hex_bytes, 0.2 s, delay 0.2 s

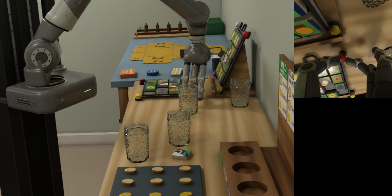R 164 527 1787, -2 100 -5, -32 -5 -95, 14, tips 0 -21 158, 30 95 176, 0 16 161, -30 96 176. Base. Camera 563, -2 30 96, 100 6 0

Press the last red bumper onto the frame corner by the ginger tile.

806808861800800800FF9800800800800800800800800800800800800800800800
